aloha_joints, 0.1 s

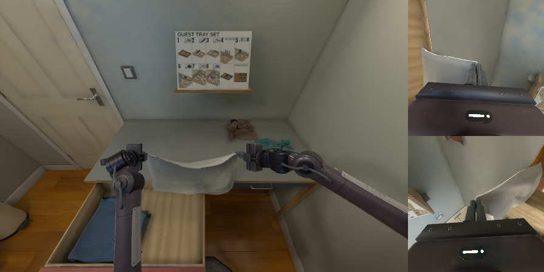R joints 30 64 -45 115 -32 -17 5, 555 -165 1005, 64 48 -60, -68 0 -73, 3. L joints -1 -9 8 121 20 -70 -121, 553 293 1006, 72 11 -68, 69 0 73, 3. Torso joints 799. Base. Head 0 43. Camera 138 -2 1516, 73 0 -68, 0 -100 0
[-0.010, -0.164, 0.132, 2.104, 0.352, -1.222, -2.112, 0.02, 0.522, 1.125, -0.779, 2.002, -0.555, -0.299, 0.089, 0.02, 0.799, 0.000, 0.000, 0.000, 0.001, 0.750]

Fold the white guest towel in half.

[0.051, -0.169, 0.172, 2.029, 0.271, -1.225, -2.061, 0.00, 0.561, 1.067, -0.785, 1.911, -0.594, -0.256, 0.073, 0.00, 0.799, 0.000, 0.000, 0.000, 0.000, 0.750]
